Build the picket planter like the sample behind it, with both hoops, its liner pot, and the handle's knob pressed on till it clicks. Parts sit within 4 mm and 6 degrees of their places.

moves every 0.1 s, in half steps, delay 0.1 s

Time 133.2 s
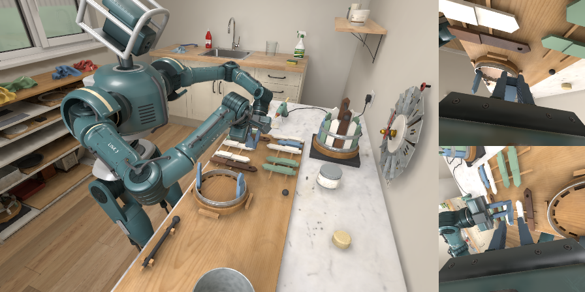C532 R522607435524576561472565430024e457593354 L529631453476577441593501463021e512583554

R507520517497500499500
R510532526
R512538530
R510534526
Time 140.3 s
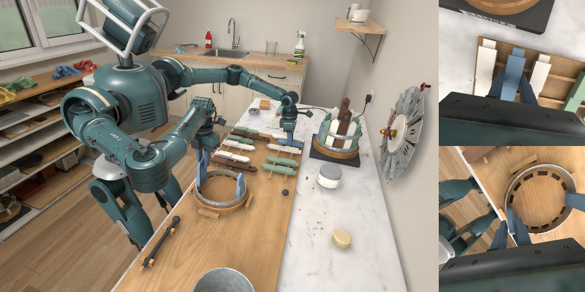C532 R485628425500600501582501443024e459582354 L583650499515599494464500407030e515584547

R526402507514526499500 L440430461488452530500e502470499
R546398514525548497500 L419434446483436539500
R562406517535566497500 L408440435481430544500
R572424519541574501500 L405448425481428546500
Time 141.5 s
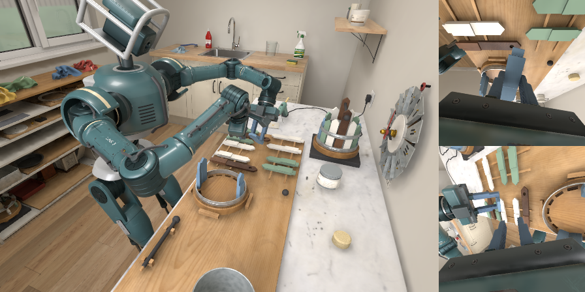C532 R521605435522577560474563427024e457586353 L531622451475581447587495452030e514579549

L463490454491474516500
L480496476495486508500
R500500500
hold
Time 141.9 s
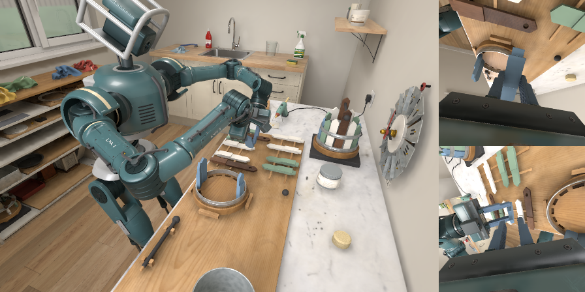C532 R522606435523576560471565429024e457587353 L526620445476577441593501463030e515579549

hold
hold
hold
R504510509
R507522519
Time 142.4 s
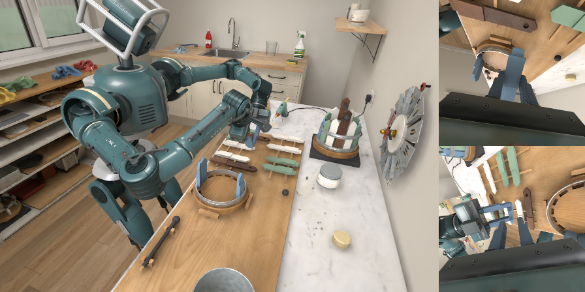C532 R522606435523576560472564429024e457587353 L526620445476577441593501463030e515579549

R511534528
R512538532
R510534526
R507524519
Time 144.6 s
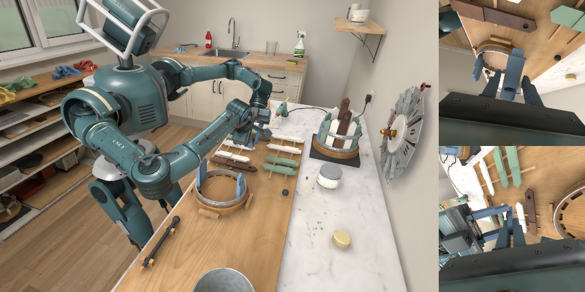C532 R524615440524578557467562429007e459589356 L527618447476578442592499461043e514577550

R501498459475554518500 L558526533516560464500
R509502458472562522500 L569548529519574456500
R511506457473566525500 L575556527521576453500
R513506452477568530500 L574556525521576453500
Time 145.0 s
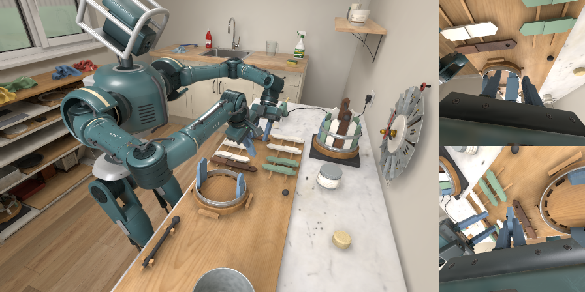C532 R525615432530590531433543439007e462578358 L540624453476589462565485425043e518577540

R512508448481570533500 L576556524521576453500
R507512441486572536500 L578554523521576453500e511498457
R500516438490574536500 L580554523521576453500
R490520442493570533500 L577554522521574453500
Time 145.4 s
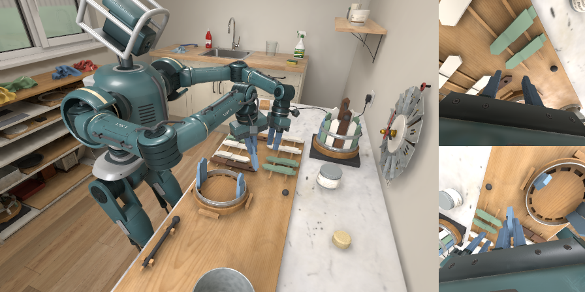C532 R527617420515599506404516479007e466573364 L556636459493599485509485402043e521578530

R479522452496560527500e500496500 L569556518518568459500
R468526474498538516500 L549552511512548470500
R462528491498516507500 L528544506506526483500
R471534503 L510526503503510492500
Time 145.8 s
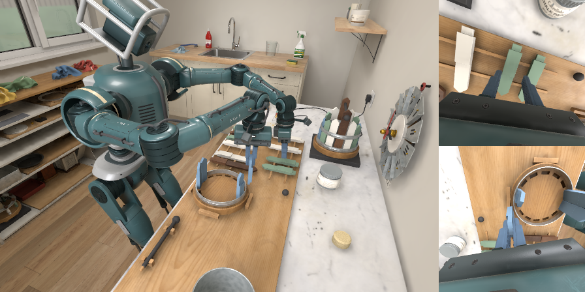C532 R522622412500600501401500515007e465574362 L569647462514599494466499406043e521581528

R487534501
R498524501 L499502498
hold
hold
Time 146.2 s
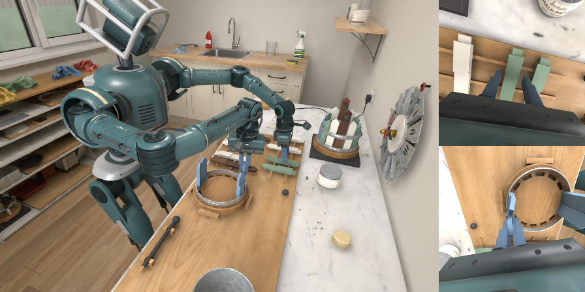C532 R519628412499600500401499515007e464577361 L569649462516599495464501407043e521582528

hold
R500500500 L500502500
R498504501 L500506500
R499508503 L500508500
R500508500 L500510500500502500500
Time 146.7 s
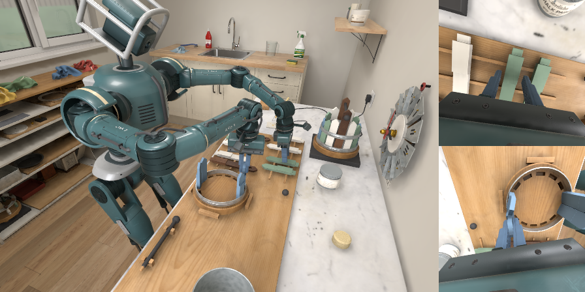C532 R519628412499600500401499515007e464577361 L569650462516599495464501407043e521582528

R500508500 L500510500
R500510500 L500510500
R500510500 L499510498
R500508500 L499512498
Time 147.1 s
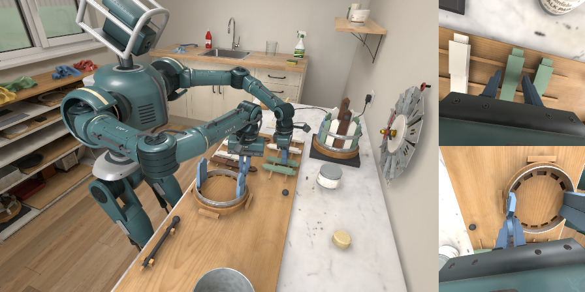C532 R519630412499600500401499515007e464578361 L569652462516599495463501407043e521583528

R500510500 L500512500
R500510500 L500510500
R500510500 L498506501
R500510500 L498504501
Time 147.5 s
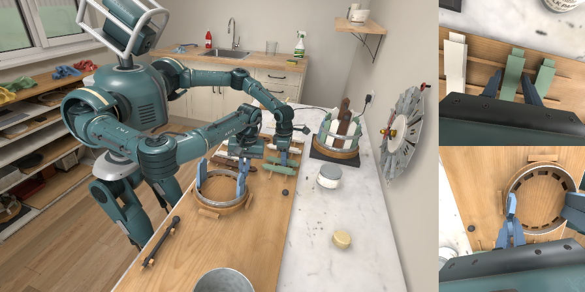C532 R519632412499600500401499515007e464579361 L569655462516599494463501407043e521584527

R500508500
hold
hold
R498500501499500498510 L500498500498500501478
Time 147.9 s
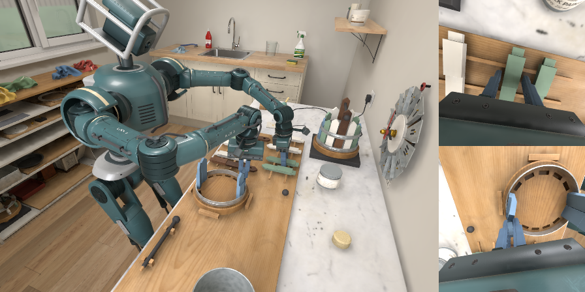C532 R519633412499600500401499515007e464580361 L569655462516599495463501407043e521584527

R498500501499500498508
R500500500 L500500500
hold
hold
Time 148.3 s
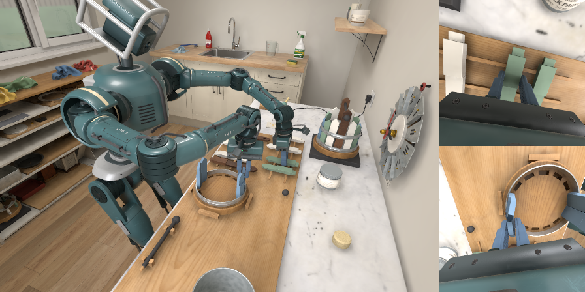C532 R519633412500600500401500515015e464580360 L569655462516599494463500407030e521584528

hold
R500476500501500502509 L499476498e502482499
R501450502502498499500 L492450497499494503500
R500418506505488496500 L469436491494470517500
R501400513510474494500e492456495 L441440482487446533500
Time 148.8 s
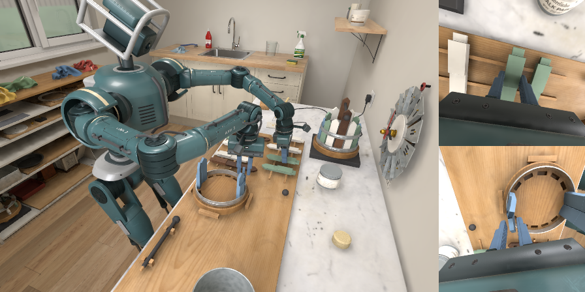C532 R519627412500600501401500514024e464576360 L568648461514599493467498406030e521580528

R503392525520452486500e487460490 L428446474482432541500
R504398533528436478500 L420452471479426545500
R502416538528428474500 L419456469479424547500
R503436540529426469500 L421456468479424547500
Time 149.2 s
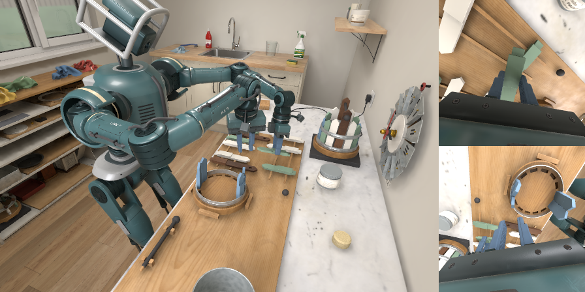C532 R520605418509598519403513478024e461571358 L552637456490598481519483403030e520579533

R504462539527426464500 L423454468479424547500e489502543
R504484539525430458500 L425452467479426547500e485500549
R502506538523434455500 L430456469481430544500e484500547
R501520536521438453500 L438460473484434541500
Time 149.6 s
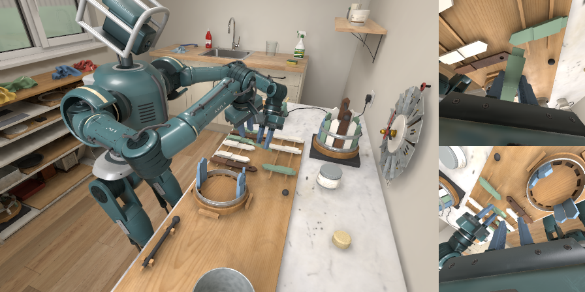C532 R521597425517590541429540442024e459575355 L538628450477589461566485427030e518579540

R502522527517450461500 L450464476485446534500
R500518522511464472500 L463474482489460526500
R500512511505480485500 L479488491495478515500
L495496498498492505500
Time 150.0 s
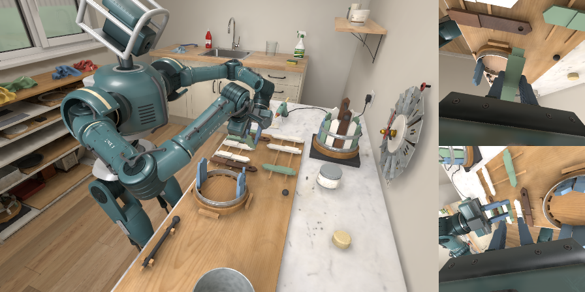C532 R521602432523577560470564429024e456588352 L526620445476577441592500462030e515579548

R500500500502500499500
R500500500 L500500500
hold
R501502502
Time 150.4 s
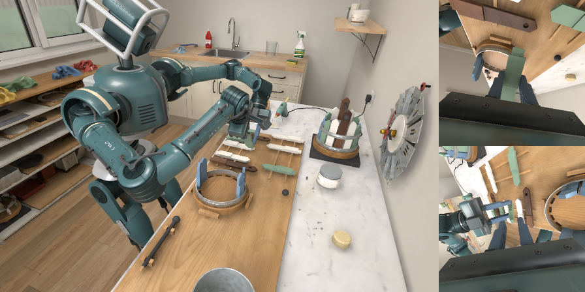C532 R521602432523576561472565429024e456589352 L526620445476576440593501463030e515580549

R504512511
R511526522
R515542533e515512518
R514548537
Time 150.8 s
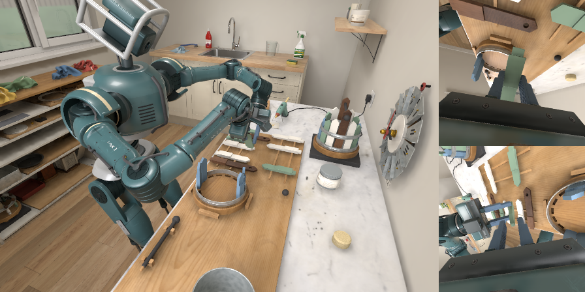C532 R523607436523576561471565429024e458590354 L526620445476577440593501463030e515579549

R511542534
R509530524
R505516513
hold
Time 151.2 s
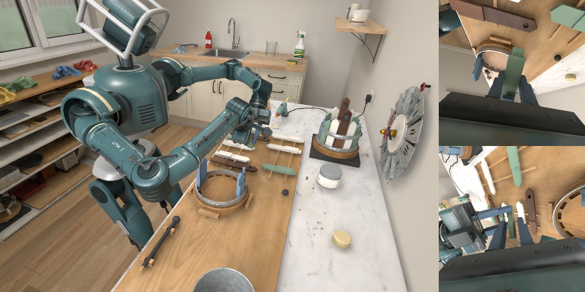C532 R525614441523576561471565429024e460593357 L526620445476577440593501463030e515579549

hold
R499500498500500500476
hold
R500500500
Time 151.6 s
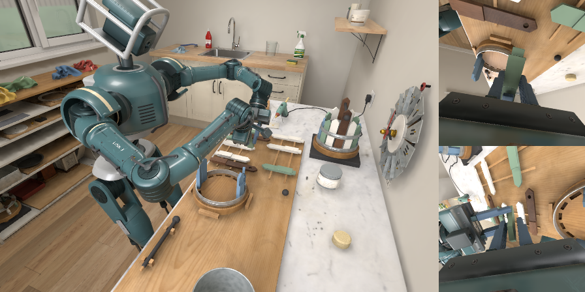C532 R524614441523576561471565429013e460593357 L526620445476577440593501463030e515579549

hold
hold
hold
L500500500500500500513
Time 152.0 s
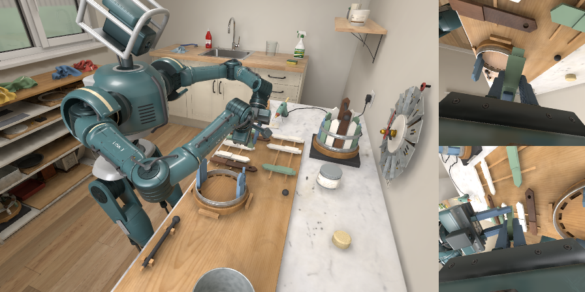C532 R524614441523576561471565429007e460593357 L526620445476577440593501463030e515579549

hold
hold
hold
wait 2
R490488487494490500500 L505484519501504497500
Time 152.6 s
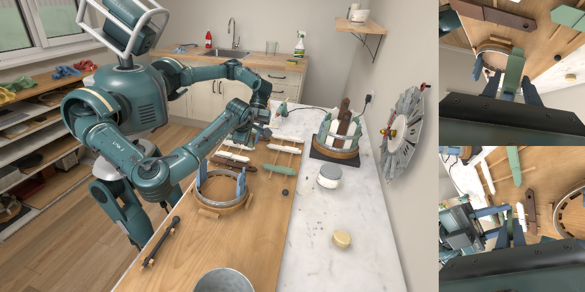C532 R524614441523576561471565429007e460593357 L526620445476577440593501463043e515579549

R481474473486480501500 L508472544502512495500
R471456469473462502500 L503490574506536483500
R463446471460444503500 L491522598513560472500
R454444469455432500500e522452524 L486540613516576464500e478498537
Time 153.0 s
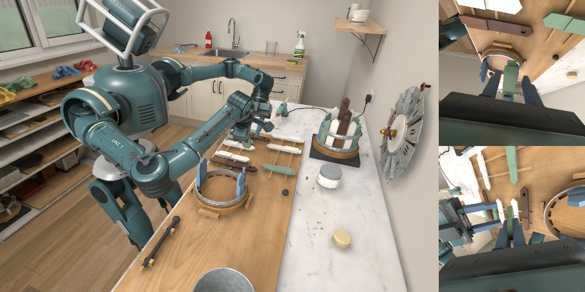C532 R520607436511584553487554417007e463584359 L527618456473581448584494447043e511579555

R442450462458426497500e517432521 L486548619519582460500e473494536
R427462451462420491500e495434498 L486550619519586460500
R413472442467414487500e467426470 L487550621519586460500
R401488433475408484500e441430448 L489552620519584460500
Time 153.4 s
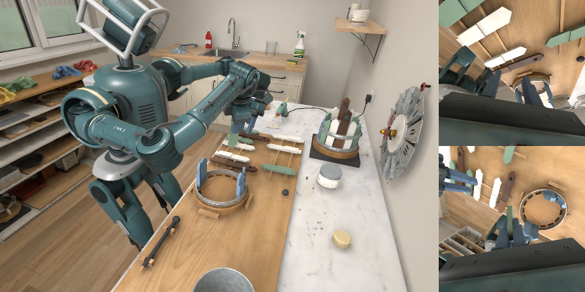C532 R507598427493596526538527412007e462571359 L524628481474593475536485408043e505579564

R393494430479406485500e427444438 L491552615519582460500
R393504430481404484500e424464442 L493560604518576463500
R403516437483402483500e427490445 L495570588516566470500
R425546452489400487500e446526455 L498568556510544481500
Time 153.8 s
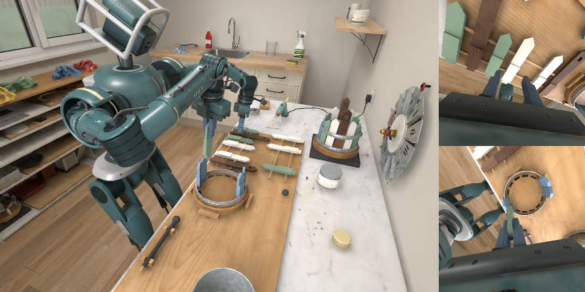C532 R485597413495600507589507455007e446563347 L522640504494600497477495403043e494581575

R450576466493402492500e462552463 L499556524505520492500
R481590484496418495500 L500532506
R501586497499436498500
R523566508500462500500 L500500500500500500500
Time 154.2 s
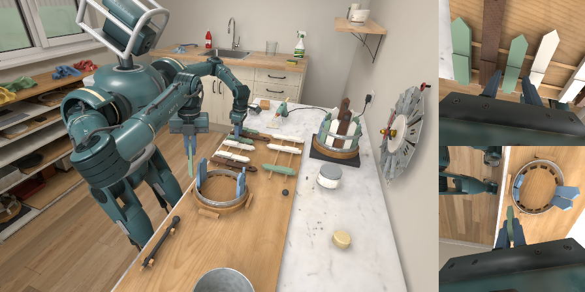C532 R476613407499600500599501517007e442574342 L522649509500600501463500407043e492583577

R537548513500484500500 L500500500
R532540511
R515538505
R503524501
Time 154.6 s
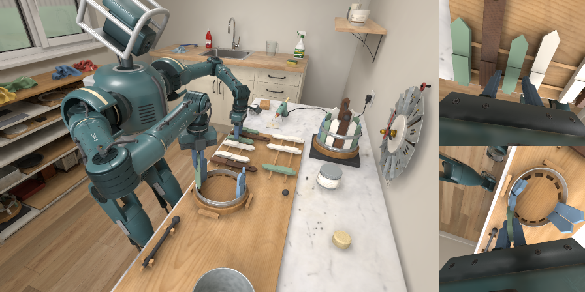C532 R482623409499600500596501529007e446579344 L522649509500600501463500407043e492583577

hold
hold
R500500500500498500500
hold
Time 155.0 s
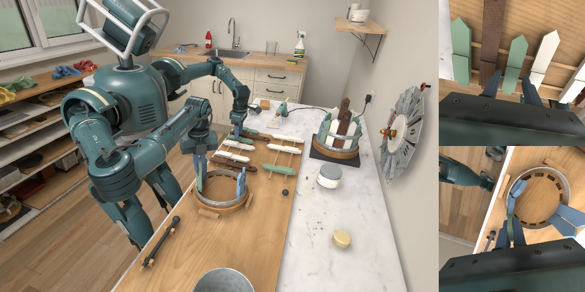C532 R482625409499600501596501529007e446580344 L522649509500600501463500407043e492583577

R499500498500500500500
hold
R500504500 L500504500
R503508501 L500508500
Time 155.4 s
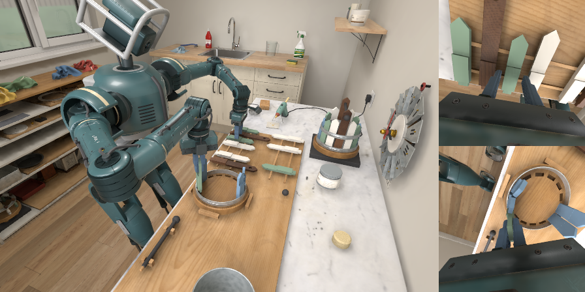C532 R482625409499600501596500529007e446580344 L522649509500600501463500407043e492583577

R503508501 L500512500
R500508500 L500512500
L500510500
R499504498 L500510500
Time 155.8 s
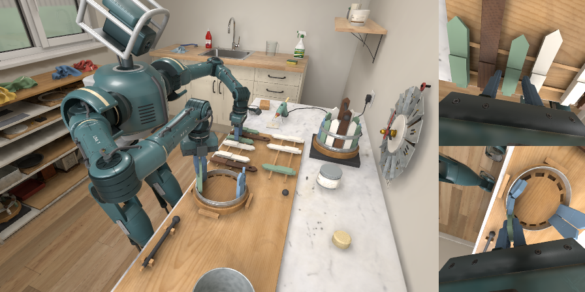C532 R482627409499600501596501530007e446581344 L522652509499600501463500407043e492583577

R500504500 L500510500
R500506500 L500510500
R500508500 L499510498
R500508500 L499510498
